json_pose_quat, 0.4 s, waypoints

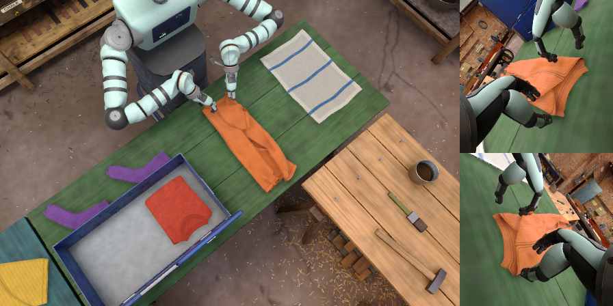R 447 -60 55, 0 0 -100, 88 47 0, 42, tips 13 12 104, 17 66 105, 4 67 105. L 452 63 54, 0 0 -100, -88 47 0, 41, tips 13 -12 105, 18 -66 105, 3 -66 105. Base. Camera 1024 -416 1470, -23 20 -95, 61 79 2
{"right": {"position": [0.447, -0.060, 0.055], "rotation": [0.000, -0.513, -0.858, 0.000], "gripper": 0.042, "thumb": [0.013, 0.012, 0.104], "index": [0.017, 0.066, 0.105], "middle": [0.004, 0.067, 0.105]}, "left": {"position": [0.452, 0.063, 0.054], "rotation": [0.000, -0.516, 0.856, -0.001], "gripper": 0.041, "thumb": [0.013, -0.012, 0.105], "index": [0.018, -0.066, 0.105], "middle": [0.003, -0.066, 0.105]}, "base": [0.000, 0.000, 0.000]}

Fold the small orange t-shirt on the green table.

{"right": {"position": [0.451, -0.059, 0.016], "rotation": [0.000, -0.517, -0.856, 0.000], "index": [0.017, 0.067, 0.105]}, "left": {"position": [0.454, 0.060, 0.015], "rotation": [0.001, -0.516, 0.856, -0.002], "gripper": 0.042}, "base": [0.000, 0.000, 0.001]}
